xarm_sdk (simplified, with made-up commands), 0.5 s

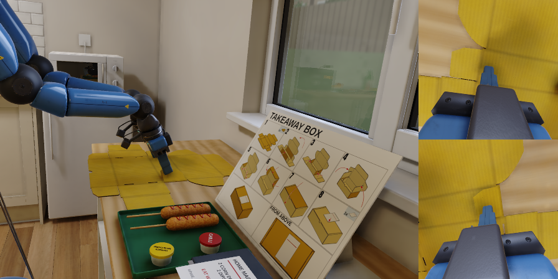R 641 -103 31, 39 1 -92, 1 -100 0, 0. L 648 103 19, 40 0 -92, 0 -100 0, 0. Base. Camera 373 -1097 417, 37 89 -26, 93 -36 7
right.set_servo_cartesian([640.6, -102.8, 31.2, -179.8, -22.8, 0.2])
right.set_gripper_position(0)
left.set_servo_cartesian([647.6, 103.3, 19.2, -179.9, -23.8, -0.2])
left.set_gripper_position(0)
base.move(0.0, 0.0, 0.0)

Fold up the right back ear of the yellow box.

right.set_servo_cartesian([585.1, -71.2, 43.4, -179.8, -15.3, 0.1])
right.set_gripper_position(584)
left.set_servo_cartesian([645.9, 109.4, 26.0, -180.0, -23.0, -0.1])
left.set_gripper_position(4)
base.move(0.0, -0.1, 0.0)
